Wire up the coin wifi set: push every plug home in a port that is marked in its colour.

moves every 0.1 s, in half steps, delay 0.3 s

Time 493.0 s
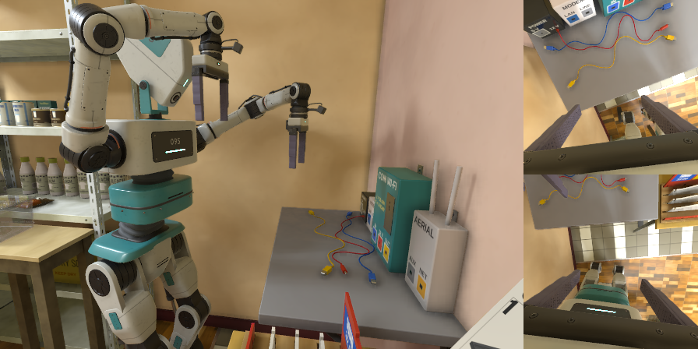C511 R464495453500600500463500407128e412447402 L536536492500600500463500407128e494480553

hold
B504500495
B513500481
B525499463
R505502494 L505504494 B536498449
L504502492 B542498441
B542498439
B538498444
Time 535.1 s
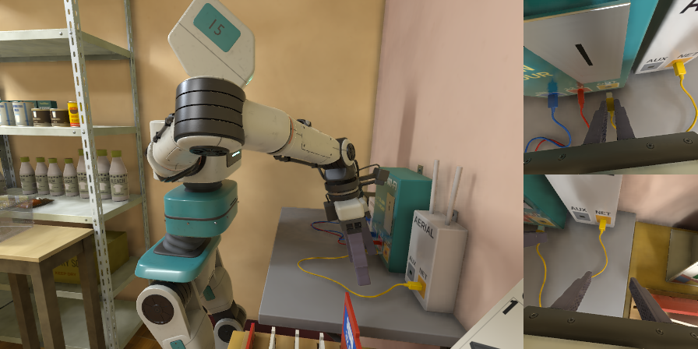C511 R557576379525597496486500401080e486494332 L584588425538592494485500401015e539505498

L539500496500500492500
L544500494
L541498496498500492500
L530498497
L519498500498500494500
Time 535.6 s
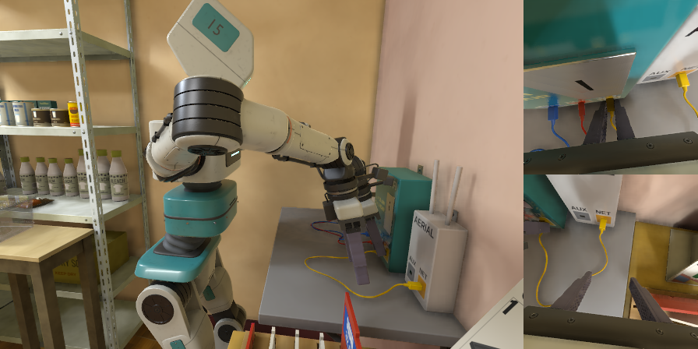C511 R557576379526597496486500401080e486494332 L591589423539592495485501401015e538508495

L504498501498500501500
L503498501
L503498501
hold
hold
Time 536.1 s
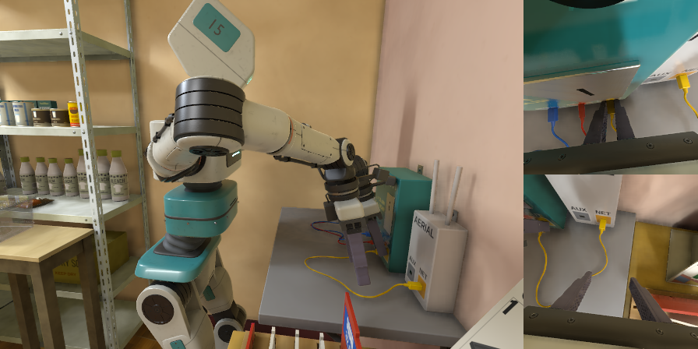C511 R557576379525597496486500401080e486494332 L591589423538592495486500401015e538508495

L503498501500500500510
L503500501500500500513
hold
hold
hold
L501496502
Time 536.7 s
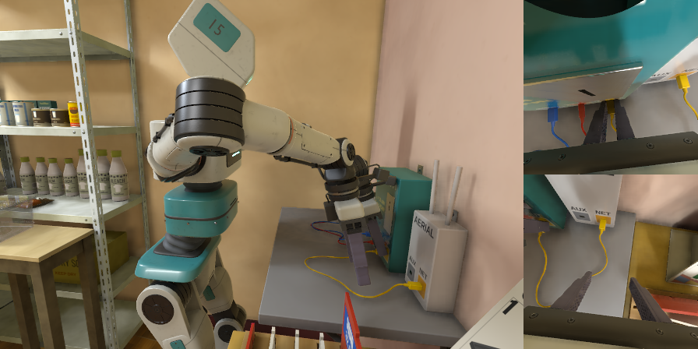C511 R557576379525597496486500401080e486494332 L591589423538592494485500401015e538508495

L492482502e498478507
L478464503
L453446504
L433434508500500500540
L418438513500500500540
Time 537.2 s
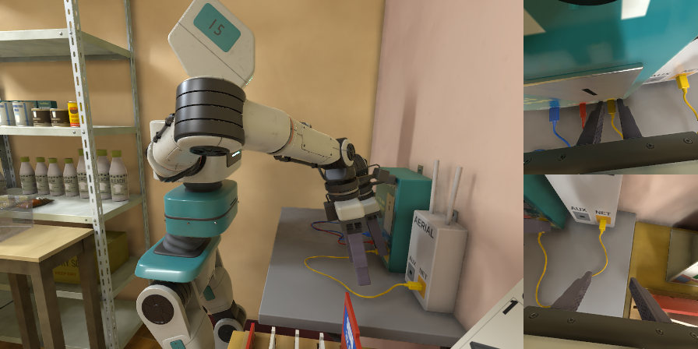C511 R557576379525597496486500401080e486494332 L591587424538592494486500401028e538506496

L412450515500500500540e489444526
L428466512501498502540
L452480507501498502525
L476492503501500502500
hold
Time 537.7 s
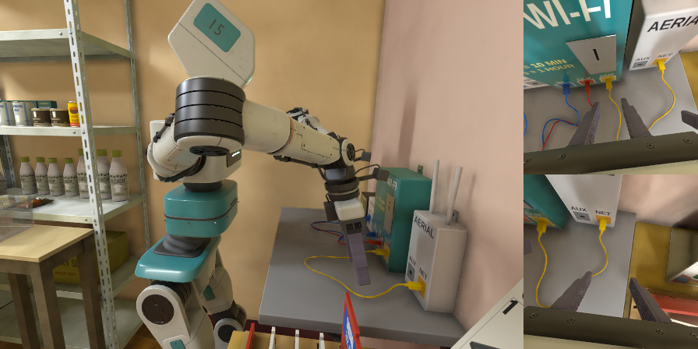C511 R557576379525597496486500401080e486494332 L573571426539592494485499401055e537492503

hold
L500500500
hold
hold
hold
